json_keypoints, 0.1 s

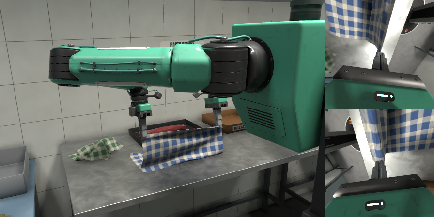R 503 -113 158, -25 0 -97, 97 -4 -25, 2. L 521 255 177, -19 1 -98, -98 5 19, 2. Base. Camera -421 677 567, 85 -46 -27, -48 -87 -3
{"right": {"points": [532.9, -113.3, 274.3, 492.0, -112.4, 161.0, 513.0, -113.2, 155.5]}, "left": {"points": [543.4, 254.4, 294.5, 509.9, 255.6, 178.7, 531.4, 254.6, 174.6]}, "base": [0.0, 0.0, 0.000]}

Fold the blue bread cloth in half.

{"right": {"points": [559.8, -114.8, 253.9, 509.9, -113.8, 144.2, 532.4, -114.7, 136.5]}, "left": {"points": [567.8, 253.0, 274.6, 528.7, 254.5, 160.5, 551.9, 253.4, 155.1]}, "base": [0.1, 0.0, 0.000]}
